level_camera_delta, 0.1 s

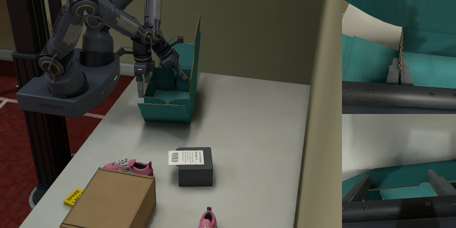R -123 936 1717, 0 100 0, 16 0 99, 110. L 40 971 1869, 59 80 -6, -10 0 -99, 2. Base. Camera 1046, -1 53 85, 100 2 0

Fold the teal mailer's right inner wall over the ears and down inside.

R500500500500500500501 L496503499499500496498 B500500500
